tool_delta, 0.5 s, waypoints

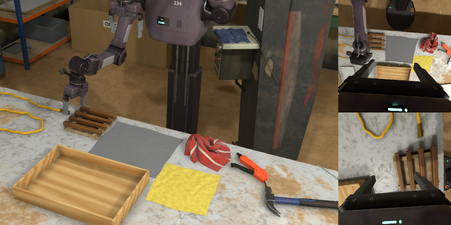R -391 981 1606, -17 98 -4, 45 11 88, 110. L -151 614 1598, 0 100 0, 92 0 -38, 110. Base. Camera 1114, 2 53 85, 100 -3 0

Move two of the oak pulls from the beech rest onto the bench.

R475510496488484488500 L500500500500500500500 B500500500
